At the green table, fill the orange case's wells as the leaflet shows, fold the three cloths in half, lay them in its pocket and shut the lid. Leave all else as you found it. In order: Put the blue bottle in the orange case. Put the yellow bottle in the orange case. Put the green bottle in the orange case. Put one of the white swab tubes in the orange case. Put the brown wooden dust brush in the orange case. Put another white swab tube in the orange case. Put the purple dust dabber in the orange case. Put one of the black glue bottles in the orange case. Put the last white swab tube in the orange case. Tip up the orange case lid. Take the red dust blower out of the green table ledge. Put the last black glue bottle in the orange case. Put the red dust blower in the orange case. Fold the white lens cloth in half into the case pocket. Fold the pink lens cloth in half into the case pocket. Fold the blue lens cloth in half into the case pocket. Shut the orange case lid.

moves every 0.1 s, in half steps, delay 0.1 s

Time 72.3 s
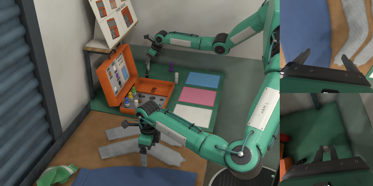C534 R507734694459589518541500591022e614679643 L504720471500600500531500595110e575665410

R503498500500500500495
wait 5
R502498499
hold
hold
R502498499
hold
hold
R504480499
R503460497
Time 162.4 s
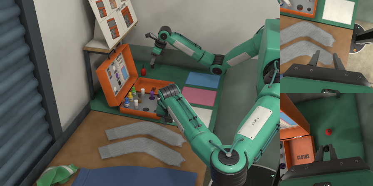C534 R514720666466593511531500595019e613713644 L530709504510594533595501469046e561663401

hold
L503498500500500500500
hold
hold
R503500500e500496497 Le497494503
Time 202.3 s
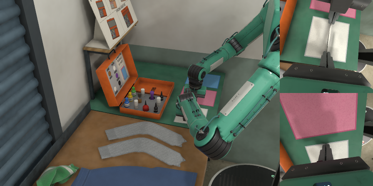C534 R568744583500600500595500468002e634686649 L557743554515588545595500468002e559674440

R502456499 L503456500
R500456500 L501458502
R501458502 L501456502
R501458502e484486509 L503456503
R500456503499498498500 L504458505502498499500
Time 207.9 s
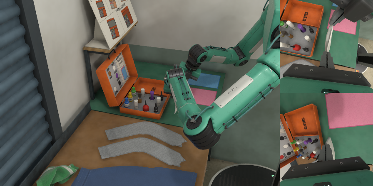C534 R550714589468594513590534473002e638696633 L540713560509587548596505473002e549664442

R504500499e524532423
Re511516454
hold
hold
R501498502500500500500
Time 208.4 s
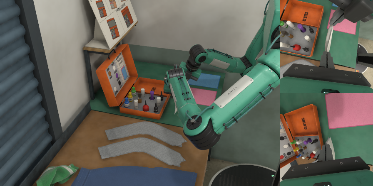C534 R551714589468594514590535473002e644703618 L540713560509587548596506473002e549664442

R503498500
hold
hold
R499496511500492500500 L505496509500494500500
R495496525500486500500 L508494522500488500500
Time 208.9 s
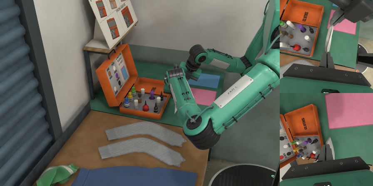C534 R551714589468594514590535473002e644703618 L540713560509587548596506473002e549664442

R491494542497480500500 L512492537500482497500
R488490552497474500500 L516490547500476497500
R485488554498472501500 L514490548500474497500
R483490551498472501500 L513490547500474497500
R480494545499474498500 L510492543502474496500e500516544
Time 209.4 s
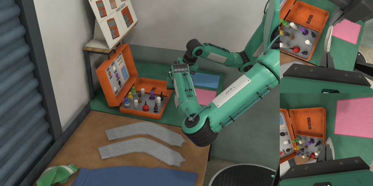C534 R547712601466594505594534494002e644699632 L543711571501587549600503494002e549670453

R478494539499474498500 L511494541502474496500
R476496536498472501500e488474542 L507496539500476497500
R474498535498472501500 L505498537500476497500
R476498533498472501500 L504498536503474497500
R473498530500472500500 L501498536503474497500
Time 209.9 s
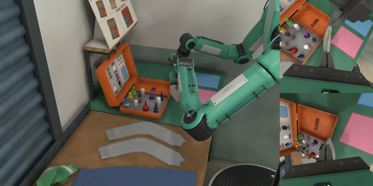C534 R540712611466594496593534516002e642693641 L544711581493587549599499515002e550673462

R471496527499474498500 L500498534503474497500
R469496526499474498500 L498498535503474497500
R470498523498472501500 L497498534502474499500
R469498519498472501500 L494498531502476499500
R465498514500472500500 L492498528503476497500
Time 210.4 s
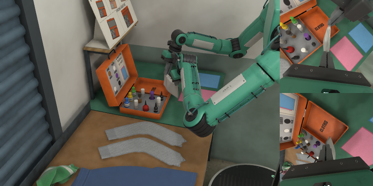C534 R532712619469594486586534539002e636688647 L543711591483586548592496539002e554679473

R464498510500472500500 L491498523503474497500
R464498504500474500500 L488498520502474499500
R463498502500474500500 L487498519503474500500
R463498502501472502500 L485498520503474500500
R463498502501472502500 L484498521503474500500
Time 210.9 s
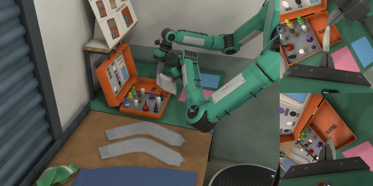C534 R521712621474594478573534560002e625682648 L540711598473585545580493560002e558682483

R462500501500472500500 L482498523503474500500e508502538
R460500499500472500500 L482500523503472500500e507500539
R460500499500474500500 L478502521503472500500
R461502497500474500500 L475502523501474502500
R458504494501472502500 L473504520501474502500
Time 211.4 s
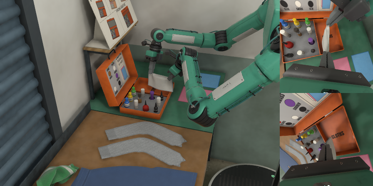C534 R510713622481594472554534577002e613675646 L534712605463585538561491579002e561683493

R454508492501472502500 L469508516501472502500
R458512491500476500500 L468512511501476502500
R464512488500482500500 L471510509503480503500
R473508489501486502500 L478508505501484502500
R482504491501490502500 L486506502501490502500
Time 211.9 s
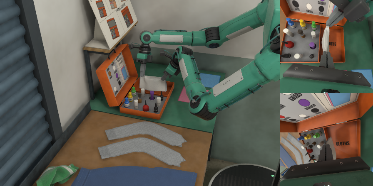C534 R498716620488594468534534587002e599667639 L526715609454584529542491591002e564683502

R492500496 L494502500500494503500
R497498497500498500500
L502496499500500500500
R503498497
hold
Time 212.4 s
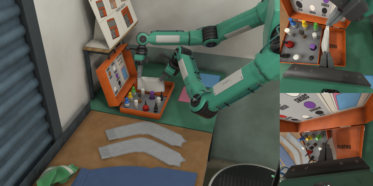C534 R495717619489594467530534589002e595665637 L524716610452583527537492593002e564683504

hold
hold
R502496496 L500498497
hold
hold
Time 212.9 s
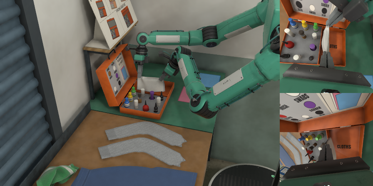C534 R495717619489594467530534589002e595665637 L523716610452583527537492593002e564683504

hold
hold
Le486488499
Le473478496
L502498496e468472496
R503500500 L502500496e473476496
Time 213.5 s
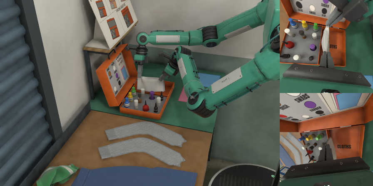C534 R495717619489594467530534589002e595665637 L523716610451583527537492593002e561680503

R504504502 L503504500e487488503
R507510505 L504508505500500497500
R506516508 L505516509
R506520510 L505520509500500500500
R506522508 L505522509
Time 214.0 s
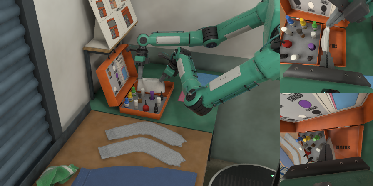C534 R496720621489594467530534589002e596666637 L524719612453584527537491593002e559678504

R506522508 L504522507498498501500
R508518509 L505520509
R507516512503502500500 L507516512
R509514516 L507514515498500501500
R510512518502500499500 L508512519498498501500
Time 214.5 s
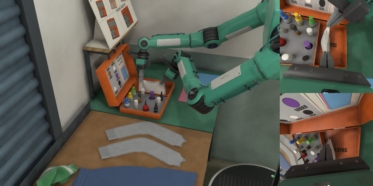C534 R497726624489594468530534589002e597667637 L525725615452584525536493593002e562679508

R510512521 L510510521
R510512521503500500500 L510512518e506490526
R510512518 L509514516498500501500e501486526
R510514515503500500500 L506514516e503488526
R509516516502500499500 L509514516e509492526
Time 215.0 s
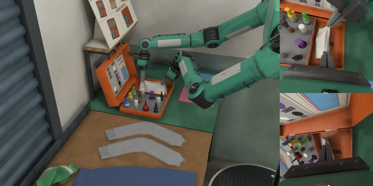C534 R499730630489595470530532590002e598667639 L527729621451584524535495593002e564677515

R509516516502500499500 L507516515500498500500e512494527
R509516514 L507516515
R509518514503500500500 L506516513498500501500
R507518512 L507518512
R506518510 L507518512
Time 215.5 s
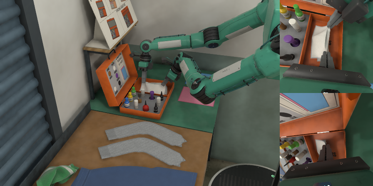C534 R501736635490595471531531590002e598667639 L528734626450584522535496594002e567676521

R506518510502500499500 L506520510498498501500
R508518509 L505518509
R506516508503500500500 L504516507
R505512506503500500500 L504512505
R505508503 L503508503
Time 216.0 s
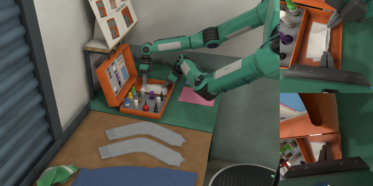C534 R502741638490596472531530590002e597667638 L530740629450584521534497594002e571675526

R503504500 L501504502500498500500
hold
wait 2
R503496497
hold
R503494497
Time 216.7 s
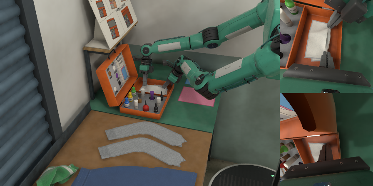C534 R502743639490596472531529591002e597667637 L530741630450584521533497594002e572675528

hold
hold
hold
R503496497500500500512 L500498497500500500512
hold
L503498497500502500500
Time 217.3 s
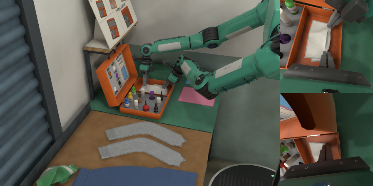C534 R502742639490596472531529590002e597667638 L530741630450584521533497594013e572675528

hold
R504496499 L502498499e496492508
R504494502 L501496502e493486511
R504492502 L503492503e492486509
R504490502 L504492502e492488509
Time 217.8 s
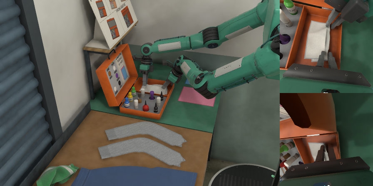C534 R502742639491596472531529591014e597667638 L530741630450584521534497594014e571674528

R504488502 L503488500e494490508
R504482502 L503482500
R504474499502498499500 L503474500
R502466496500498500503 L502468496500500500503
R499458493500500500500 L500460494
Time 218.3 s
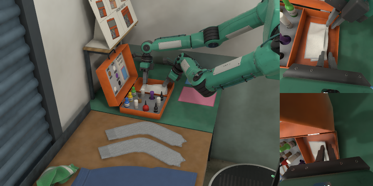C534 R503738640491596473530529591014e599667640 L530737631450584521534497594014e569672529

R499456490 L499458490
R499460490e498488510 L498460488
R499468490 L498468488
R499480493 L499480493
hold
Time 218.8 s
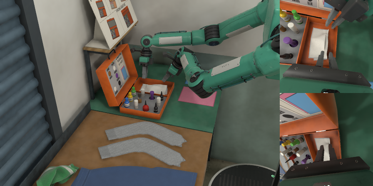C534 R502729638491596473530529591017e600666643 L530727629450584521534497594017e565671525

R502496496
hold
R502498496500500500494 L500498497500500500494
R499504493503500500500 L499504493
R498510488503500500489 L497512487501500502489
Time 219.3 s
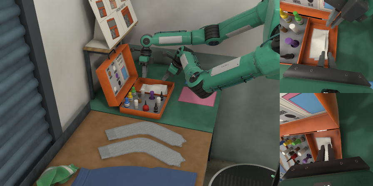C534 R502728638491596473531529591011e600666643 L530727629450584521534497594011e565671525

R497522481504500499500 L495524481503500500500
R498530476509500498500 L493532480e497508487
R498534478509500498500 L493536482e501506492
R500536484509500498500 L494536484e506508495
R501532489509500498500 L498532488e507506499
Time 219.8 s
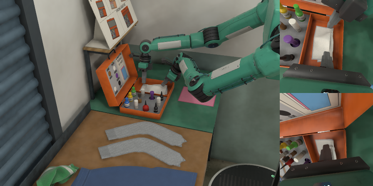C534 R501736633493597478531523592000e598667639 L528735625450584522534496594000e565673521

R502528490507500496500 L498528491
R502520493506500498500 L498520494
R502514496 L499514496
R503506497 L500506497
hold
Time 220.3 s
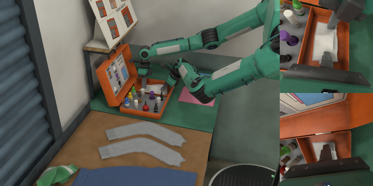C534 R501743632494598483531518593000e595667634 L527742624450584522534496594000e566675521

hold
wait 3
R502498499 L502498499
R502500499
R502500496
L502500496
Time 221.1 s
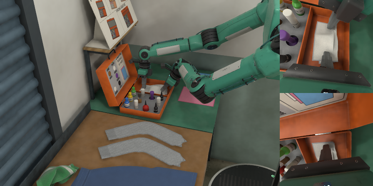C534 R501744632494598483531518593000e595667634 L527742624450584522534496594000e567675521

R503500497
hold
L502496499
hold
L500498497
L500500497
L502500499
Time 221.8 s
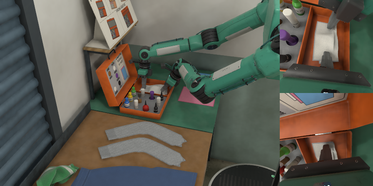C534 R501744632494598483531518593000e595667634 L527743623450584522534496594000e567675521

R503498500 L503498500
R504498502 L503498503
R504500505 L504498505
R504498505 L505498506
R505498506 L505498506
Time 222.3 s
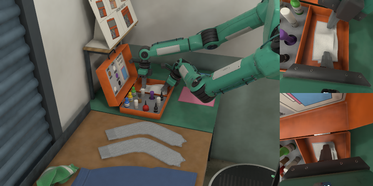C534 R501744633494598483531518593000e595667634 L527743625450584522534496594000e567675522

R505500506 L505498506
R504498505 L505498506
R504498505 L504498505
R504500505 L504498505
R504498505 L504498505
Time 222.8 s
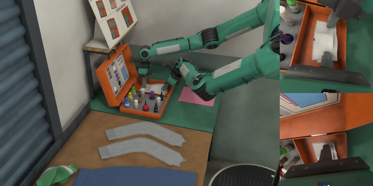C534 R501744635494598483531518593000e595667635 L528743627450584522534496594000e569675525

R504498505 L505498503
hold
L502498499
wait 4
L500500497
R503500497
R502500496 L500498494
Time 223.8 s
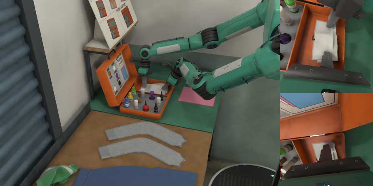C534 R501744636494598483531518593000e595667635 L529743628450584522534496594000e570674526

R501498492 L499498490
R500498487 L498500488
R498500486 L497500487
R498498486 L497500484
R498498486 L497500484
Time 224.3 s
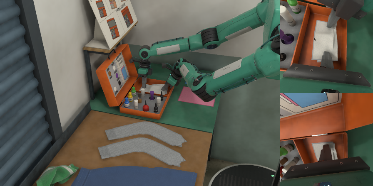C534 R501744634494598483531518593000e595667634 L528743626450584522534496594000e569675524

R498498486 L497500484
R498498486 L496500485
R498500486 L496500485
R497498487 L497498484
R497498487 L497500484
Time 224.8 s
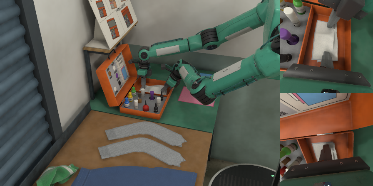C534 R500744631494598483531518593000e594667633 L527743622450584522534496594000e567676520

R498498488 L497500487
R501500489 L497498487
R501498489 L498498488
R501498492 L498500491
R500500494
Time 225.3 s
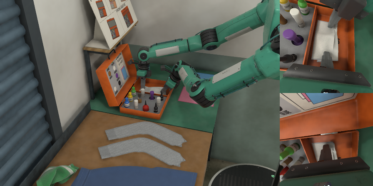C534 R499744629494598483531518593000e593667631 L526743619450584522534496594000e566677517

hold
hold
hold
R503494497 L503492497
R502486499500502500500 L503484497500502500500
R502476499498502501500 L502474499
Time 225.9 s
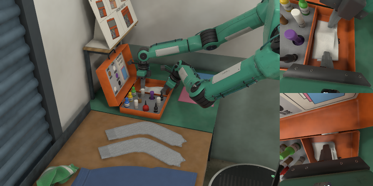C534 R499743628494598483532518593000e593667632 L526742619450584522535496594000e565677516

R502468499497500503512 L502468499500500500512
R505468503496500501500 L505468503
R506470510496500501511 L508472509498498501520
R509478516494500502500 L509478516497496503500
R510484521493498504500 L510484521496496501500
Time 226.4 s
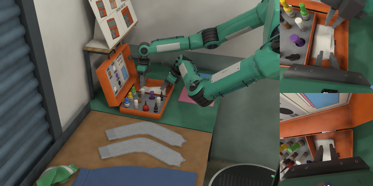C534 R499736630493598480532521592022e596667635 L527735621449584521534497594023e564676517

R511492519491498502500 L511490522
R509496516491500502500 L510494518498498501500
R507498512 L506496510
R505498509497500503500 L506498508
R503496503
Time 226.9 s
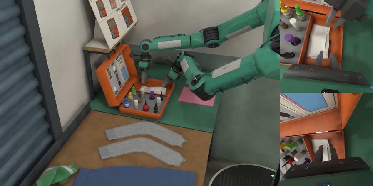C534 R501735635491596473531528591022e598667639 L529734626449584518532499595023e567674524

L502498499
hold
hold
R498500488500500500478 L500502497500500500477
R496502480 L499504498
R493504477502500499500 L500506500503502500500
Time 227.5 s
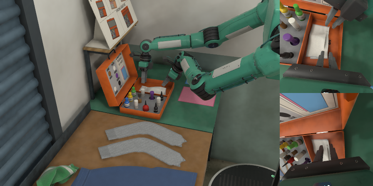C534 R501735635491596472530529591011e598667639 L529735627449584518532499595004e567673525

R495508478503500497500 L502506499504504499500
R496512483504500499500 L502510496504504499500
R498514488506500498500 L502512499504502499500e498498501
R503514497 L503514503
R505516503504500499500 L504516507
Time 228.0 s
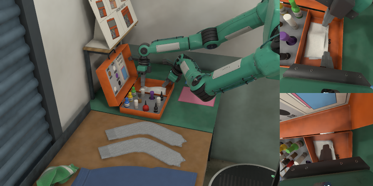C534 R499739631493597476531525592000e595667635 L529738627450584522534496594000e567674524

R508514509504500499500 L505516506
R508508509504500499500 L505512506
R505504509 L505510503
R505504506 L503508500
R504500502
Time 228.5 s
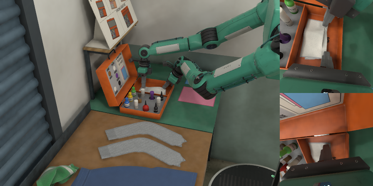C534 R500743634493597478531523592000e594666634 L530742629450584522534496594000e570674527

L502498499
hold
hold
R503498497
R503498500
R504498502 L502500499
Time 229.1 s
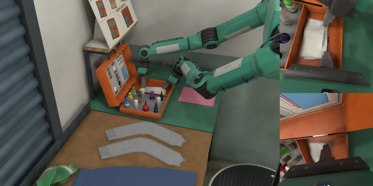C534 R500743634493597478531523592000e594666634 L530742629450584522534496594000e571674528

R503498500
R504500499
R503500497 L502496496
hold
L500500497
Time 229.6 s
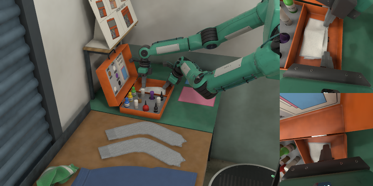C534 R500744635493597478531523592000e594666634 L530743629450584522534496594000e571674528

hold
L502498499
hold
L502498499
R504498502 L503498500
R504498505 L504498505
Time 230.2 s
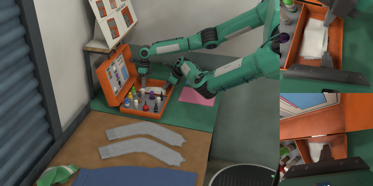C534 R500744635493597478531523592000e594666634 L530743630450584522534496594000e571674528

R505500506 L505498506
R505500506 L504498505
R506498508 L503498503
R507498505 L504498505
R507500505 L505498506
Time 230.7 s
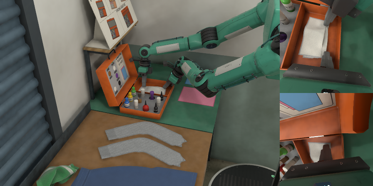C534 R501744637493597478531523592000e595666635 L531743631450584522534496594000e573673531

R505500506 L505498506
R506498508 L505498506
R503498497 L500498497500500500500
hold
hold
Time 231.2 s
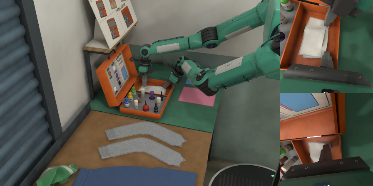C534 R501744638493597478531523592000e595666635 L531743632450584521534497594000e573673531

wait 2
R503496497
R502492496 L503494497
R502488496 L502488496
R500482494 L498482491
R501476492 L498476488
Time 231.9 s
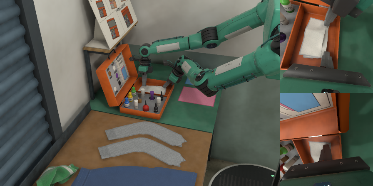C534 R501742638493597478531523592000e595666636 L531742632450584521534497594000e573673531

R500466484 L497468481
R499460480 L497462474
R497454474 L496456470
R495454473 L494456468
R499462477 L495464473
